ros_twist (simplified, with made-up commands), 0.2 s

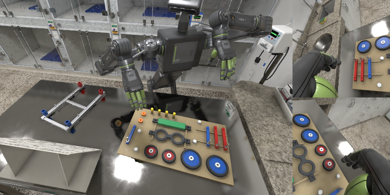R 431 -390 264, -8 14 -99, 100 5 -8, 96, tips 15 -12 123, 21 106 124, 4 106 125, -13 107 122, -28 104 102. L 427 -18 336, 0 0 -100, -100 0 0, 96, tips 15 12 123, 21 -106 124, 4 -106 125, -13 -107 122, -28 -104 102. Base. Camera 912 -500 725, -70 20 -69, 27 96 1

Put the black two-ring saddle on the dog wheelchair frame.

right_twist: {linear: {x: 0.132, y: 0.284, z: -0.031}, angular: {x: -0.15, y: -0.09, z: 0.28}}
right_gripper: {position: 0.096}
right_thumb: {thumb_x: 0.000, thumb_y: 0.000, thumb_z: 0.000}
right_index: {index_x: 0.000, index_y: 0.000, index_z: 0.000}
right_middle: {middle_x: 0.000, middle_y: 0.000, middle_z: 0.000}
right_ring: {ring_x: 0.000, ring_y: 0.000, ring_z: 0.000}
right_little: {little_x: 0.000, little_y: 0.000, little_z: 0.000}
left_twist: {linear: {x: 0.001, y: 0.002, z: 0.000}, angular: {x: 0.00, y: 0.00, z: 0.00}}
left_gripper: {position: 0.096}
left_thumb: {thumb_x: 0.000, thumb_y: 0.000, thumb_z: 0.000}
left_index: {index_x: 0.000, index_y: 0.000, index_z: 0.000}
left_middle: {middle_x: 0.000, middle_y: 0.000, middle_z: 0.000}
left_ring: {ring_x: 0.000, ring_y: 0.000, ring_z: 0.000}
left_little: {little_x: 0.000, little_y: 0.000, little_z: 0.000}
cmd_vel: {linear: {x: 0.000, y: 0.000}, angular: {z: 0.00}}
